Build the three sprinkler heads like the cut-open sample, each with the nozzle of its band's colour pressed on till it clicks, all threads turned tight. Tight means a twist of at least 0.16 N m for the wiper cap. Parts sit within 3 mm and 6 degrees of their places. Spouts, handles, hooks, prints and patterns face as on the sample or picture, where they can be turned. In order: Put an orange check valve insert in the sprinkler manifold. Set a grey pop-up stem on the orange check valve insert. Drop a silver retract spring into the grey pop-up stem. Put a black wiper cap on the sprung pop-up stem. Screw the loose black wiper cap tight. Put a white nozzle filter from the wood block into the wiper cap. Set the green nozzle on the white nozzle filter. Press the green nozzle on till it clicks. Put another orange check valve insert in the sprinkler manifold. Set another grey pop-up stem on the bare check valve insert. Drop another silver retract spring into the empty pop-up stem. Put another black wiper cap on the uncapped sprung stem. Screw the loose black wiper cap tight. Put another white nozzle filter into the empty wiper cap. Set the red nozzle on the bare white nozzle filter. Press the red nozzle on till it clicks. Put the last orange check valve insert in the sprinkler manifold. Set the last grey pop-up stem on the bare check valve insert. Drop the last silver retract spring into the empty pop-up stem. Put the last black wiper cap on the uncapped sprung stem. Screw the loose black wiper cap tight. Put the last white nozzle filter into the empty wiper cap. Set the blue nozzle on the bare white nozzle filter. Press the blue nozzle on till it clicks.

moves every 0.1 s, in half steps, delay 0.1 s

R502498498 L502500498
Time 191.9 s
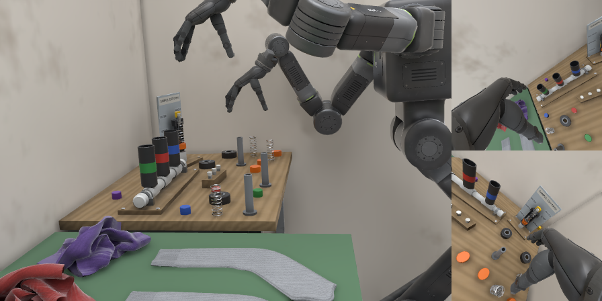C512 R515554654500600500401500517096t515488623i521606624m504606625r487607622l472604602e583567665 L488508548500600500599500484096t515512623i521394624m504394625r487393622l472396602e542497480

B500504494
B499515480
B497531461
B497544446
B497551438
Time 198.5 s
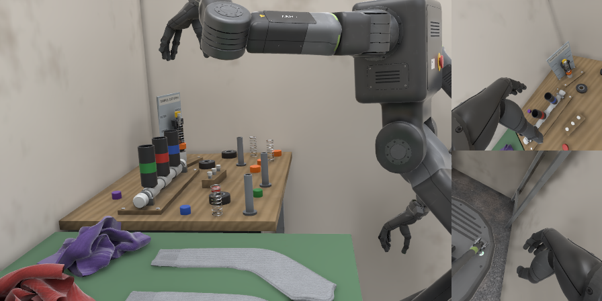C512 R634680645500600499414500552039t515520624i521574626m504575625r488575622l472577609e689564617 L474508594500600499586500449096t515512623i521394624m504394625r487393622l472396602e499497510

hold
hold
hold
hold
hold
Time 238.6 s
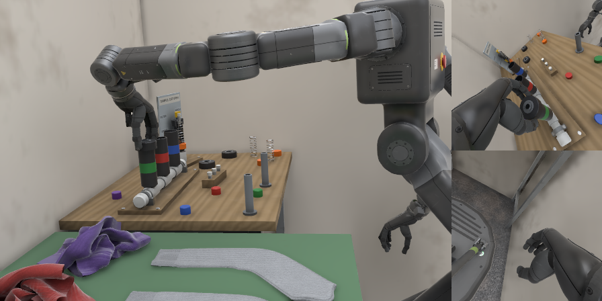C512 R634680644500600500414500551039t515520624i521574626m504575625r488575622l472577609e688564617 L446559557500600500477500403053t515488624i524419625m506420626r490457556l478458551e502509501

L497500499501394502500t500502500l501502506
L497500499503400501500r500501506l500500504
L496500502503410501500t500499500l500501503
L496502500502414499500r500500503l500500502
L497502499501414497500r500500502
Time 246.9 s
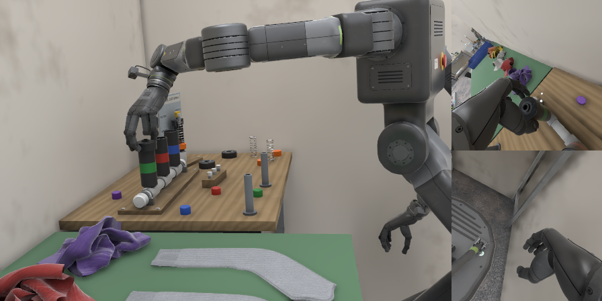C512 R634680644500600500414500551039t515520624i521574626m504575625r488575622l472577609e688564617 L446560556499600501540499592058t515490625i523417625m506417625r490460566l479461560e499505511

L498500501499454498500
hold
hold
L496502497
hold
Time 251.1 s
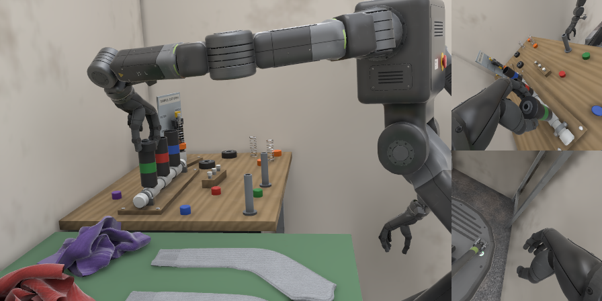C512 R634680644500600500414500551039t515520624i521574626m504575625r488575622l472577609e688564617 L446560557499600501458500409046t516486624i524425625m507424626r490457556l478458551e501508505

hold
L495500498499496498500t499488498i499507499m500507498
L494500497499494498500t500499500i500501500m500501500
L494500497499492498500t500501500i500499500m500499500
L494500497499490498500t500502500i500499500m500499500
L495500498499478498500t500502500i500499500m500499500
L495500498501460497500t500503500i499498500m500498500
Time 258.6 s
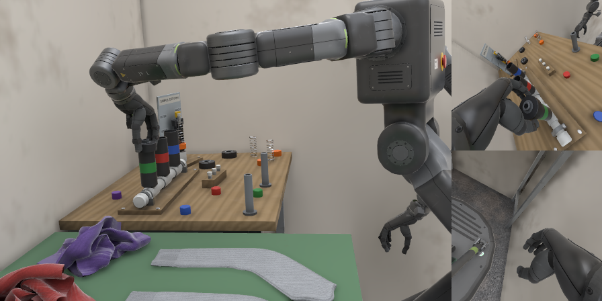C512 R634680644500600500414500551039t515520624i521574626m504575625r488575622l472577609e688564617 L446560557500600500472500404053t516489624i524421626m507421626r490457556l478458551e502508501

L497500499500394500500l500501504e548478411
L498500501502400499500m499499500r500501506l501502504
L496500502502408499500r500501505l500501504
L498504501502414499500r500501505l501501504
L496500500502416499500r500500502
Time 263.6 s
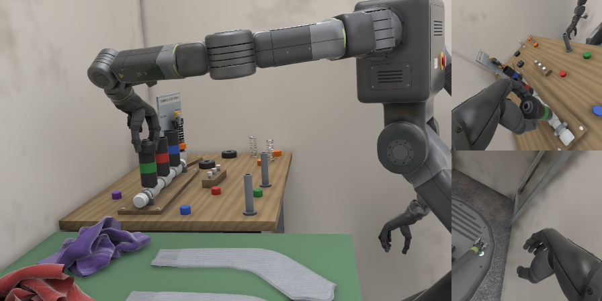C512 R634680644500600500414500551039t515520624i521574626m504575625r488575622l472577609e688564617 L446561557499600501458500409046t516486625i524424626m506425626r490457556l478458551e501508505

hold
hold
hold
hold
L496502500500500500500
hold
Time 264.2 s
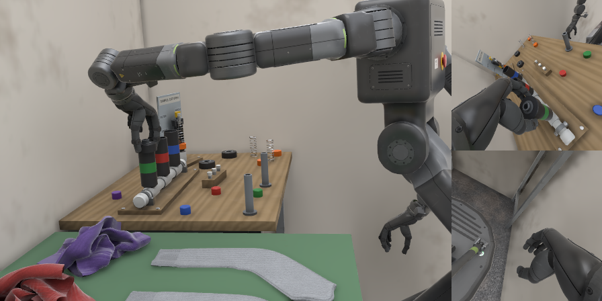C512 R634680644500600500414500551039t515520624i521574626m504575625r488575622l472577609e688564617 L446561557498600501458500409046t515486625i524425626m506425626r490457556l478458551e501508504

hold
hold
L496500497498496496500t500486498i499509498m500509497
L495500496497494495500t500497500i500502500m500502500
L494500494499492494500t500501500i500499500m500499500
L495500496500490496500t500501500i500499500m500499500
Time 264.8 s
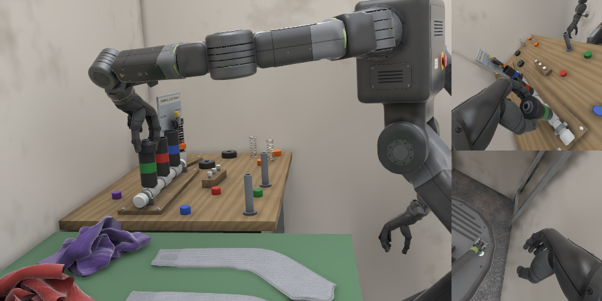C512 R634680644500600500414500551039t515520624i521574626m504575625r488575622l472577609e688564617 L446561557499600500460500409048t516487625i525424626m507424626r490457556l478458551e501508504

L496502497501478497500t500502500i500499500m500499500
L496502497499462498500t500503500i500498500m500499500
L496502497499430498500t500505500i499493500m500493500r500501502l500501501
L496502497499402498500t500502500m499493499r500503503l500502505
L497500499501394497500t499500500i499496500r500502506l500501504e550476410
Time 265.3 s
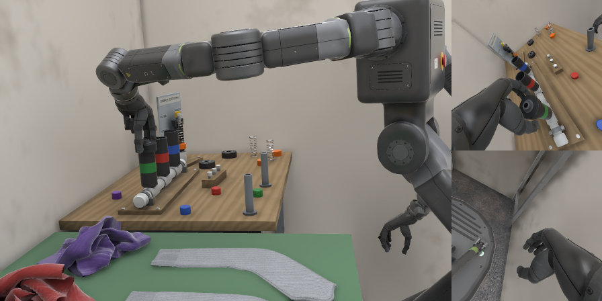C512 R634680644500600500414500551039t515520624i521574626m504575625r488575622l472577609e688564617 L446561556499600499493499400058t516491625i524418626m507418626r490458557l478459551e504508496

L498500501502400499500i500500499m500499500l501502504
L496500502502408499500t500498500m500501500r500500503l501501504
L496502502502414499500t500499500i500501500r500500502l501501504
L496502502502416499500r500500502
L497502499500416500500r500500502
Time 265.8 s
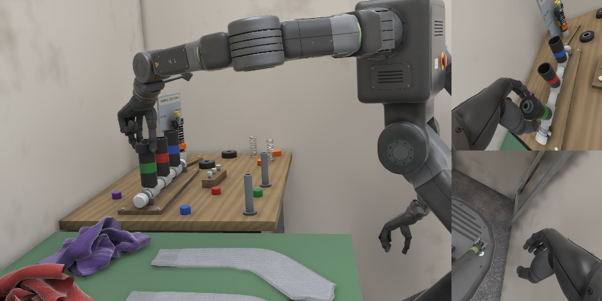C512 R634680644500600500414500551039t515520624i521574626m504575625r488575622l472577609e688564617 L446561556500600500567499425059t515490625i524416625m506416625r490460563l479461558e512504482

L496502497500410500500r500500502
L495500498500404500500r500500502
L494500501500394500500
L494500501500384500500
L495502498500378500500
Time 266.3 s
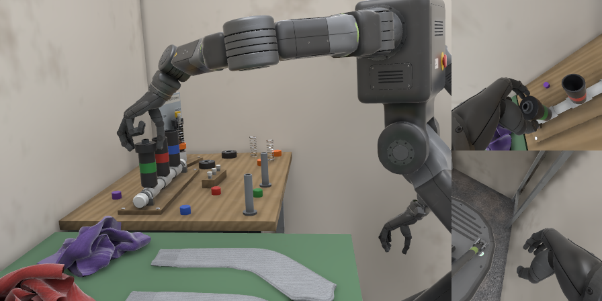C512 R634680644500600500414500551039t515520624i521574626m504575625r488575622l472577609e688564617 L446561556500600500600500495058t515490625i524417626m506416625r490460566l479461559e510504485

L496502497499376498500e456506589
L498502496499376498500
L499502498499376498500e465504600
L499504498498378496500e469502604
L500502500498380496500e476484603
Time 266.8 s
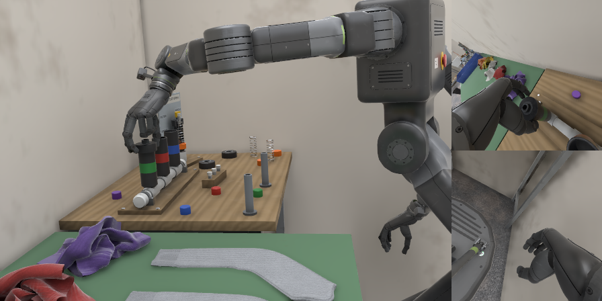C512 R634680644500600500414500551039t515520624i521574626m504575625r488575622l472577609e688564617 L446561556499600501556500583059t515490625i524417626m506416625r490460566l479461559e500506507

L500500500498414496500
L497498499497458499500
Le499492507
L497502499500500500500
hold
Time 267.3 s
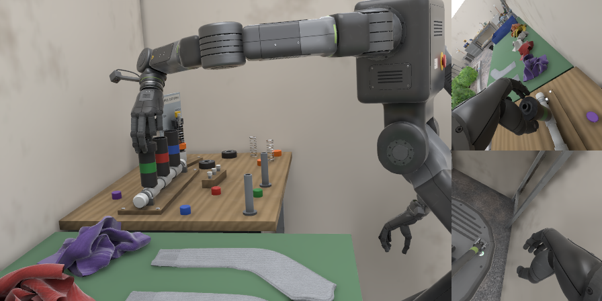C512 R634680644500600500414500551039t515520624i521574626m504575625r488575622l472577609e688564617 L446560556500600499511501599059t515490625i524417626m506416625r490460566l479461559e497504522

hold
hold
L497502499500502500500t500499500i500501500m500502500
L497502499500506500500t500496500i500505500m500505500e502490490
L496502497500510500500t500495500m500505500e500484491
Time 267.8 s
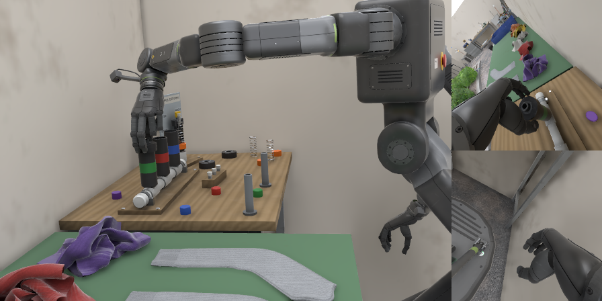C512 R634680644500600500414500551039t515520624i521574626m504575625r488575622l472577609e688564617 L446561556500600500511500599057t515490625i524417626m506417625r490460566l479461559e497503522

L497500499502518499500i500505500m500505500e501484484
L495500498502550499500t500501500i500505500m500505500
L495502498500586500500i500506500m500505500e514482427
L496502497500608500500i500506500m500500499
L498502501500614500500t499496499i500501499m500501499
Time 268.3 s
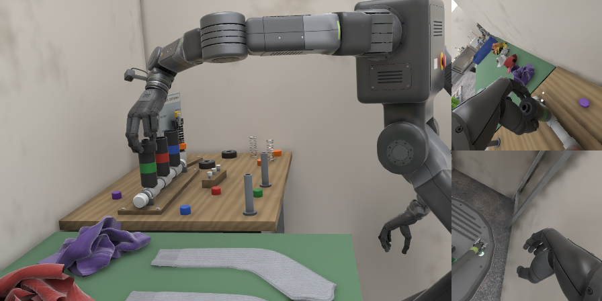C512 R634680644500600500414500551039t515520624i521574626m504575625r488575622l472577609e688564617 L445561556500600500551500586050t516490625i524425626m506424626r490460566l479461559e498500514

L498502501500614500500t500486499i499504499m500505499r500500498l500499499
L496502502500614500500t501478497i499508498m500509498r500500497l501500497
L496500500500614500500t500477496i499511498m500511497l501500497
L496500500502612499500t500477496i499513498m500512497r500500497l501500497
L497500499502606499500r500500497l500500497e541500433
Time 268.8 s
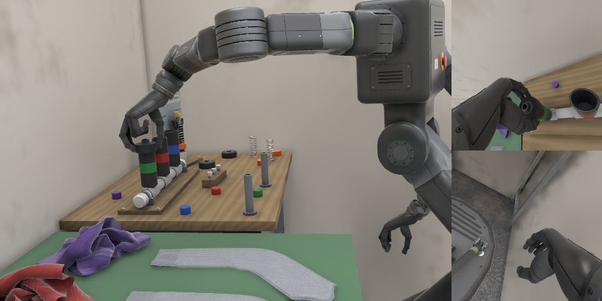C512 R634680644500600500414500551039t515520624i521574626m504575625r488575622l472577609e688564617 L446561556500600499600500508046t516486624i524425625m506425625r490460563l479461557e506500492

L497500499503598501500r500500497
L497500499501586502500r500500497l500500498
L495500498503570501500
L495500498502560499500r500499497l500499498
L495500498502556499500
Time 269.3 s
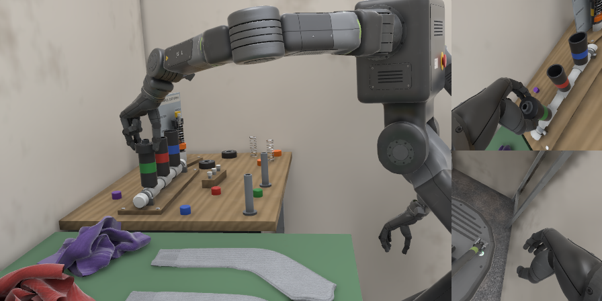C512 R634680644500600500414500551039t515520624i521574626m504575625r488575622l472577609e688564617 L446561557499600500579500439046t516486624i524425626m506425625r491460559l479461553e513500482

L495500498500556500500
L495500498499554498500r499499499l500499499
L496500497499554498500
L496500497501554497500
L496500497502556499500t499478496r500498499l500499499e486504521
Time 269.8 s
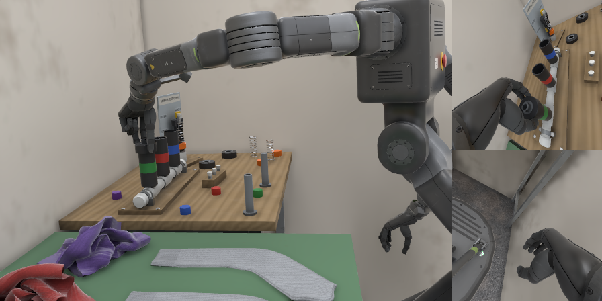C512 R634680644500600500414500551039t515520624i521574626m504575625r488575622l472577609e688564617 L446561557499600500543500410046t516486624i524425626m506425625r490459557l478459551e511502484

L496500497501556497500
L495500498499556498500
L495500498499556498500
L496500497499556498500
L495500496501554497500
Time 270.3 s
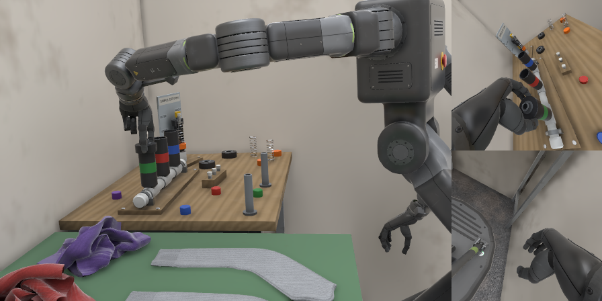C512 R634680644500600500414500551039t515520624i521574626m504575625r488575622l472577609e688564617 L446561557499600500498500400046t516486624i524425626m506424625r490457556l478458550e506504492

L494500497501554497500
L494500497499556498500
L495500498500556500500e476496565
L495500498499556498500
L495498498499544498500
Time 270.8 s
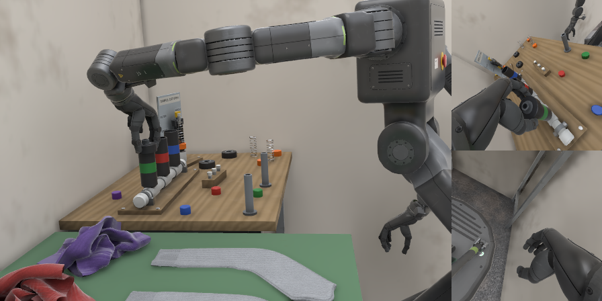C512 R634680644500600500414500551039t515520624i521574626m504575625r488575622l472577609e688564617 L446561557499600501453500412046t516486624i524425626m506424625r490457556l478458550e500506506

hold
hold
hold
L495502498500500500500
hold
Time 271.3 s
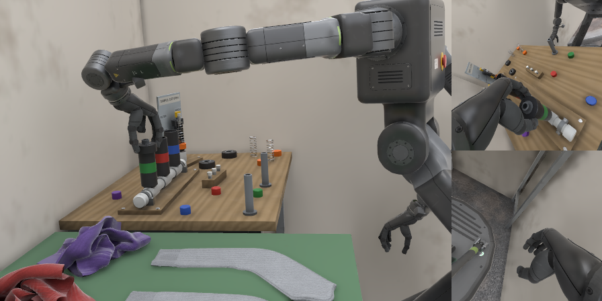C512 R634680644500600500414500551039t515520624i521574626m504575625r488575622l472577609e688564617 L446561557500600500440500420046t516486624i524425626m506424625r490457556l478458550e498506514

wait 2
L495500498499496498500t499482498i498511498m500511497
L494500497t500493499i499505499m500505499
L494500497499492498500t500501500i500499500m500499500
L492500498499490498500i500499500m500499500
L495500498499478498500t500502500i500499500m500499500
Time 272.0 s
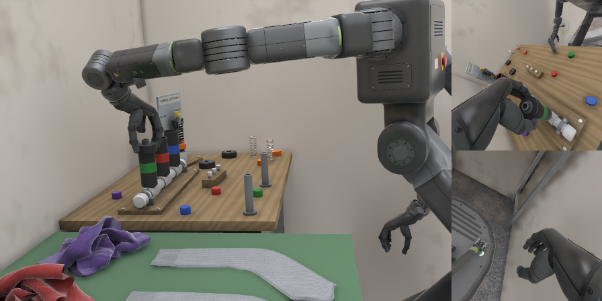C512 R634680644500600500414500551039t515520624i521574626m504575625r488575622l472577609e688564617 L446561557500600500441500419048t516486624i524423626m506423626r490457556l478458550e498506513

L496500500499464498500t500503500i500499500m500499500
L495500498499438498500t500505500i500496500m500496500
L495500498502420499500t500503500i499494500m500494500r500501502l500501501
L495502498502408499500t499501500m500496500r500502506l501502505e545484397
L498502501502406499500t499499500i499498500r500501504l500502504
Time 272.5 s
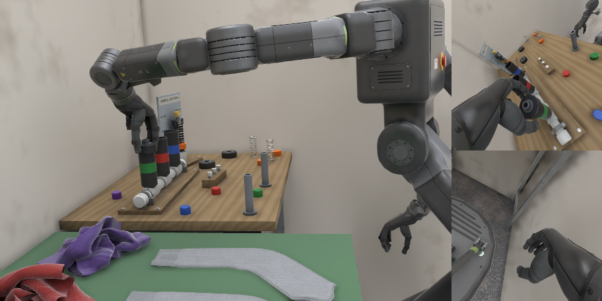C512 R634680644500600500414500551039t515520624i521574626m504575625r488575622l472577609e688564617 L446561556500600499475499403058t516491624i524418626m506418626r490457556l478459551e503506500

L498500501502406499500r500503504l501501506
L496500502502410499500i500501500r500501505
L496500502502414499500l501500504
L496502502502418499500r500499503l500500502
L496500500503436501500
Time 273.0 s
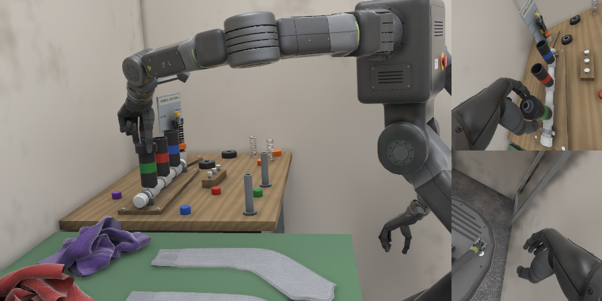C512 R634680644500600500414500551039t515520624i521574626m504575625r488575622l472577609e688564617 L446561556500600499548499412059t515490624i524416626m506416626r490460564l479461558e511502484

L496500500503466501500r500500501
hold
L496502497499498498500
hold
hold
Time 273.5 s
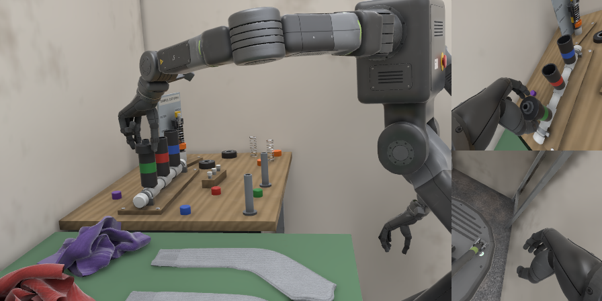C512 R634680644500600500414500551039t515520624i521574626m504575625r488575622l472577609e688564617 L446561556500600501571501430059t515490624i524416626m506416626r490460566l478461559e513501482

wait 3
L497502499
hold
hold
L497502499500504500500t500495500i500504500m500505500
L497502499500506500500
L497502499500510500500t500495500i500504500m500505500
L497500499500514500500t500501500i500505500m500506500
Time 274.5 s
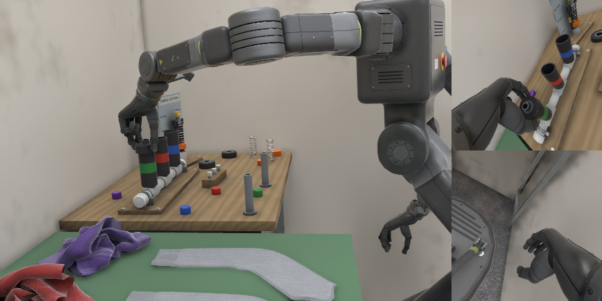C512 R634680644500600500414500551039t515520624i521574626m504575625r488575622l472577609e688564617 L446561556500600500569500428052t515487624i524420626m506420626r490460566l478461559e513501482

L496500500500526500500i500505500m500506500e500496500
L496502500500540500500t499500500i500501500m500501500
L498502501500548500500t500491499i500504499m500504498r500500499
L500502500500552500500t501482498i499508499m500507498r500500497l501500497
L499500498500552500500t502477496i499512498m500510497
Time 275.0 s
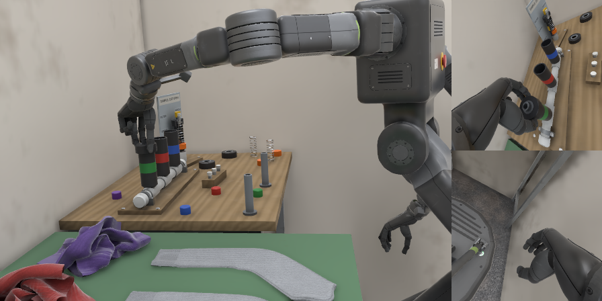C512 R634680644500600500414500551039t515520624i521574626m504575625r488575622l472577609e688564617 L446561557500600500547500412048t515487624i524423626m506424625r490460565l478461559e511501483

L497500499500552500500r500500497
L498500501500550500500t502478496i499514497m500512496r500500497l501500498
L498500501500550500500l500500498
L497500499500550500500i499513498m500512497r500500497l500500498e478502536
L499500498500552500500t501478496r500500497l500500498
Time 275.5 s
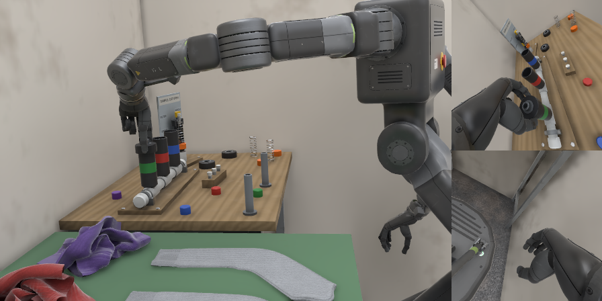C512 R634680644500600500414500551039t515520624i521574626m504575625r488575622l472577609e688564617 L446561557500600500506500400046t516485624i524423625m506425625r490460561l479461555e507504490

L499500498500552500500
L499500498500552500500t499478496r500499498l500499498
L499500498500552500500
L501500497499550498500
L501500497497540499500t496478496m501510497r499499499l500499499
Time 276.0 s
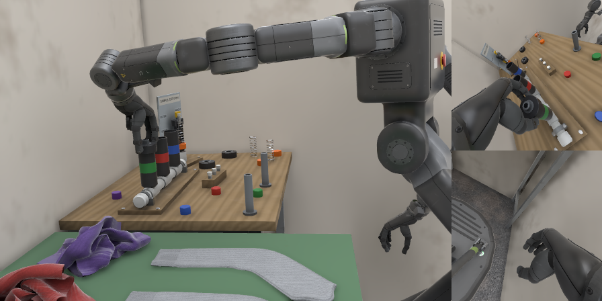C512 R634680644500600500414500551039t515520624i521574626m504575625r488575622l472577609e688564617 L446561557500600501465501407046t518485624i524423626m505425625r491459558l479460552e502506502

L501500497497528499500
L497500499500490500500t492477496l500499499
L496502497t490477495r500499499
hold
hold
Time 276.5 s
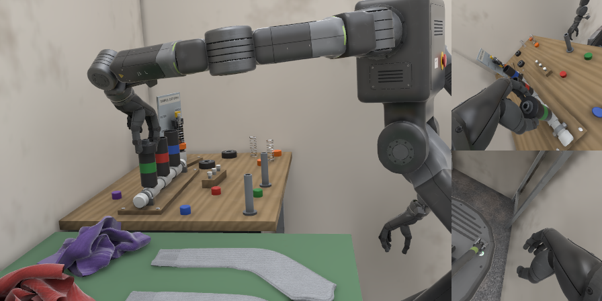C512 R634680644500600500414500551039t515520624i521574626m504575625r488575622l472577609e688564617 L446561557500600501460501408046t517485624i524424626m506424625r490458556l478458551e501506505

hold
Lt496487498i499506499m500507498
L495500498500504500500t500499500i500501500m500501500
Lt500501500i500499500m500499500
L494500501500504500500t499501500i500499500m500499500
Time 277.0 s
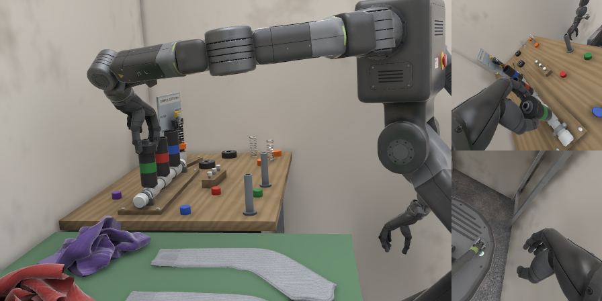C512 R634680644500600500414500551039t515520624i521574626m504575625r488575622l472577609e688564617 L446561557500600501459501409048t518487625i524423626m506423626r490458556l478458551e501506505

L496500500t499502500i500498500m500498500
L496496500t499502500i500498500m500497500
L496484497500498500500t498505500i500493500m500493500r500502502l500501501
L497472499t498504500i500494500r500502506l501502505
L497458499500498500500t498501500i500496500l500501504
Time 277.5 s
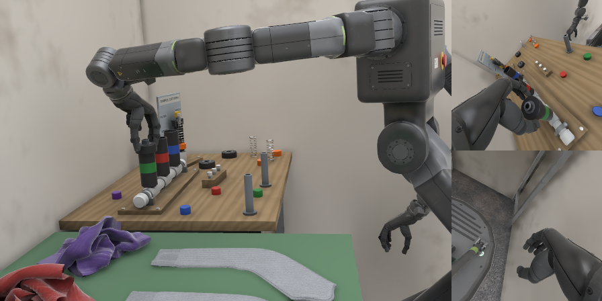C512 R634680644500600500414500551039t515520624i521574626m504575625r488575622l472577609e688564617 L446559557500600501459501409058t517491625i524417626m506418626r490459557l478459552e500506506

L497452499l500501503
L495464498r500500502l500500502
Lr500500502
L496500500r500500502l501500502
Lr500500502
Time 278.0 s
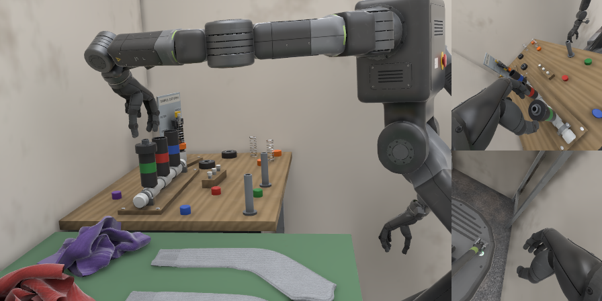C512 R634680644500600500414500551039t515520624i521574626m504575625r488575622l472577609e688564617 L446551557500600501460501409061t515491625i524415626m506415626r490460564l478460557e501503505

Lr500500502l500500502
Lr500500502
hold
L496502500
Ll501501501
hold
L496500500
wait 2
L511498512500488500500t500495500i500505500m501506500
L527496526500474500500t500489500i500510500m501511500e520488444
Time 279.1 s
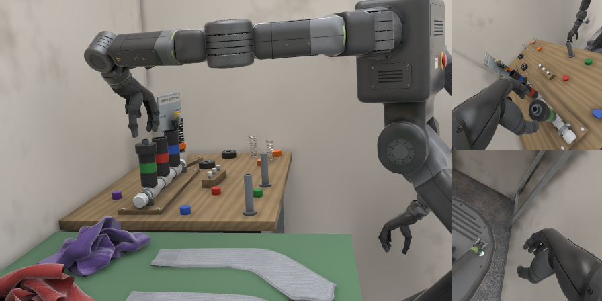C512 R634680644500600500414500551039t515520624i521574626m504575625r488575622l472577609e688564617 L446551557500600501460501409061t515491625i524415626m506415626r490460566l479461560e501503505

L544502536500466500500t500489500i500511500m500512500
L550514539500462500500t500489500i500512500m500511500
L552526543501462497500t500495500i500506500m500506500
L552532543501460497500t500497500i500505500m500504500
L550534544502460499500t499500500
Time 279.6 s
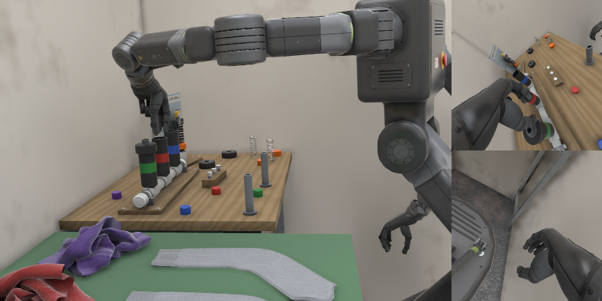C512 R634680644500600500414500551039t515520624i521574626m504575625r488575622l472577609e688564618 L456553565500600500485500401032t516477625i524430626m506431626r490460566l479461560e506502492

L549536542500460500500t500494499i499505499m500504499r500500499l500500499
L548536540500462500500t500497500i499500500m500500499r500499500l500499500
L547538538500462500500t500498500i500499500m500499500r500499500
L546542539502460499500r500500501e503494496
L546544539502460499500
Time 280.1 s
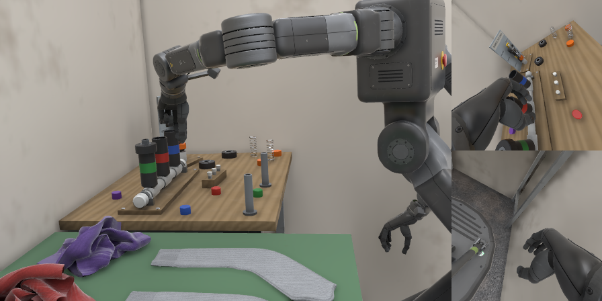C512 R634680644500600500414500551039t515520624i521574626m504575625r488575622l472577609e688564618 L469561575499600500518500402026t515474624i523433626m506433625r490459566l479461559e509503486

L543546538502460499500l500501500
L541550535499462498500
L536554530499460498500r500500499
L533558528500460500500
L523554522503464501500
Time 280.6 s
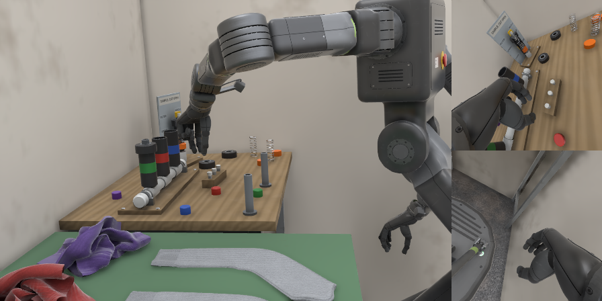C512 R634680644500600500414500551039t515520624i521574626m504575625r488575622l472577609e688564617 L480573584500600499548499412027t515474625i524432626m506432625r490460567l478461560e507504490

L512546514502472499500
L501528506500484500500
L498512501
L496502497500498500500
L496500497
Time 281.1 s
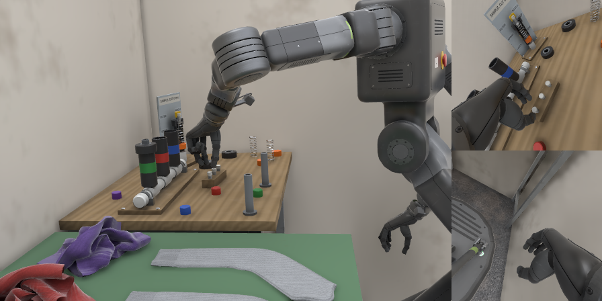C512 R634680644500600500414500551039t515520624i521574626m504575625r488575622l472577609e688564617 L483582588500600500565500424027t515474625i524432626m506432625r490460566l478461560e506510494

hold
L497508499500502500500t500494500i500506500m500505500
L499522498500506500500
L500532496i500506500m500505500
L498532496t500495500i500506500m500505500
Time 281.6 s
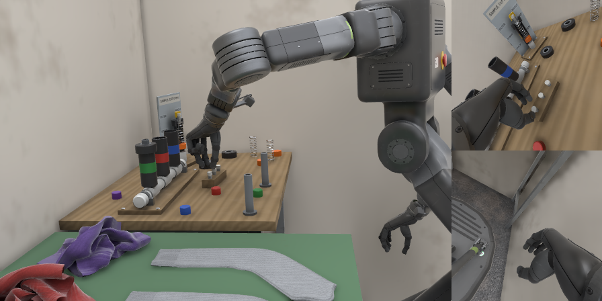C512 R634680644500600500414500551039t515520624i521574626m504575625r488575622l472577609e688564617 L484583588500600500564500423019t515470625i524436626m506435625r490460566l478461560e506510494

L497524499t500495500i500506500m500505500
L498516501500498500500t500495500i500507500m500506500
Lt500495500i500507500m500506500
Lt500497499i499503499m500501499
L497500499500498500500t501491497i498504498m500502498r500500498l500499499
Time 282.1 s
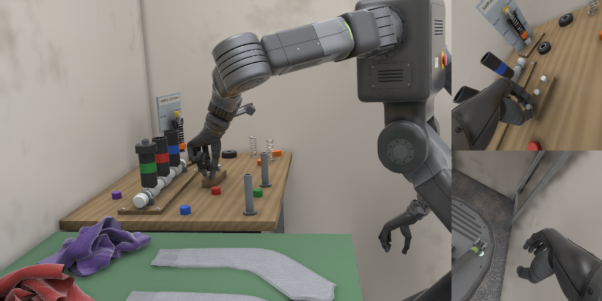C512 R634680644500600500414500551039t515520624i521574626m504575625r488575622l472577609e688564617 L484588587500600500564500423007t515465625i525444627m506442626r490460566l478461560e506513495

Lt501486495i498505497m500504497r500500497l501500497
L497494499500498500500r500500497l501499497
L497484499i498507497r500500497e499488498
L496470500m499506497r500500497l501499498e499478494
L497462499r500500497l500500498
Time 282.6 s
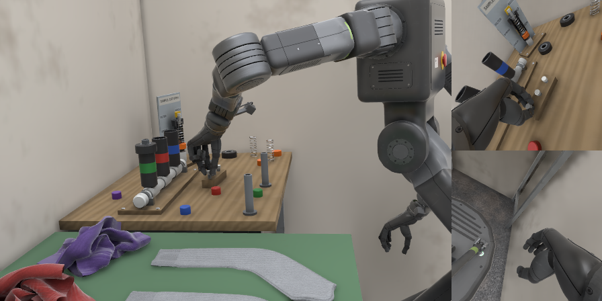C512 R634680644500600500414500551039t515520624i521574626m504575625r488575622l472577609e688564617 L484587587500600500565500424006t515463624i524444626m507442625r490460562l479460557e506512495

L494452497r500500497l500500498
L489446492499498498500
L475434484m500505498r500499497l500499498
L459422470
L444418455500496500500
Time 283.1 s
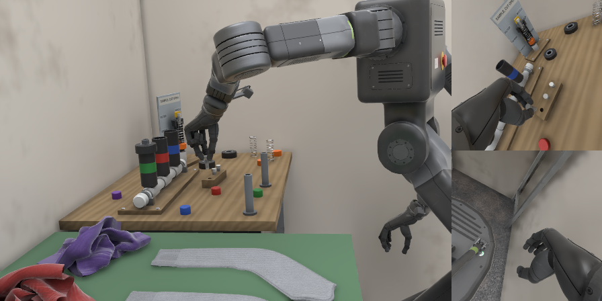C512 R634680644500600500414500551039t515520624i521574626m504575625r488575622l472577609e688564617 L482575586500600500565500424005t515463624i523444626m506442625r490460559l479460554e506506492

L436422448r499499499l500499498
L430428444502496499500
L426434442
L423440439500498500500r500499499
L420444438498498501500e516482478
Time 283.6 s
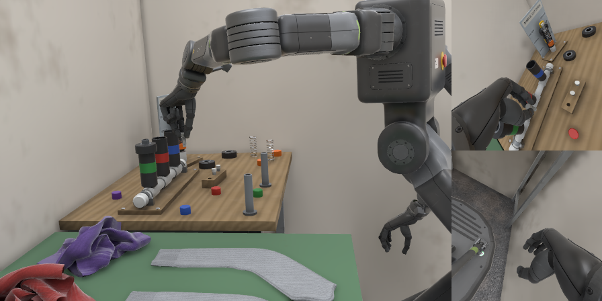C512 R634680644500600500414500551039t515520624i521574626m504575625r488575622l472577609e688564617 L468556574500600500567500426005t515463624i523444626m506442625r490458557l478458551e512500483

L423450439500496500500e510484488
L425458440e507490492
L436474448e505496493
L449492459498498501500
L466502475
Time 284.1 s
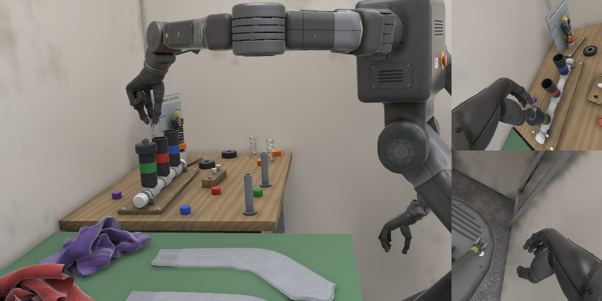C512 R634680644500600500414500551039t515520624i521574626m504575625r488575622l472577609e688564617 L450545559500600500569500427005t515463624i523444626m506442625r490458556l478458551e514498481

L483506489
hold
hold
hold
L500506500
L502512499
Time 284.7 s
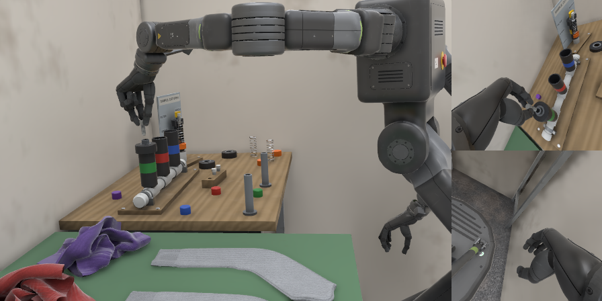C512 R634680644500600500414500551039t515520624i521574626m504575625r488575622l472577609e688564617 L446545556500600500569500428005t515463624i523444626m506442625r490458556l478458551e513498481

L502518499
L499522498
L497526499
L497530499
L497530499
